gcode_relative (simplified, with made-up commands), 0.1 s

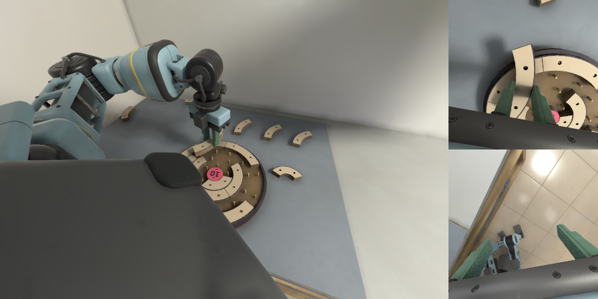R 376 -327 181, 0 0 -100, -17 -99 0, 110. L 387 364 80, 0 0 -100, 24 -97 0, 28. Base. Head 52 47. Camera 204 63 409, 42 54 -73, 79 -62 0

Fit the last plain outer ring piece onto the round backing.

T2 G91 G1 X2.6 Y-23.8 Z0.2 A0.2 B0.0 C2.7 S24.9
